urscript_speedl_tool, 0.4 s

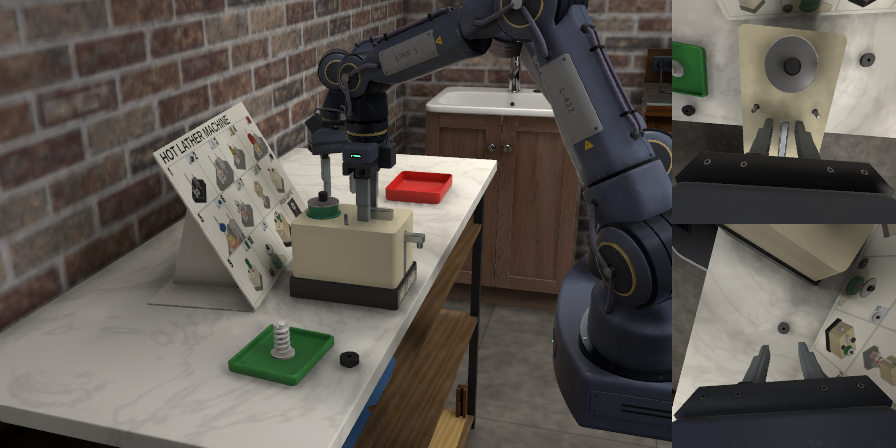R -4 426 1378, 0 100 -1, -97 0 -23, 39. L 41 406 1183, 0 100 0, 34 0 94, 30. Base. Camera 555, -1 34 94, 100 3 0

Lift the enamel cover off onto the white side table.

speedl(in_tool([0.000, 0.001, -0.004, 0.00, 0.00, 0.00]), a=5) # right
rq_move(164) # right
speedl(in_tool([0.000, 0.001, -0.001, -0.02, -0.01, 0.00]), a=5) # left
rq_move(255) # left
set_base([0.000, 0.000, 0.000])
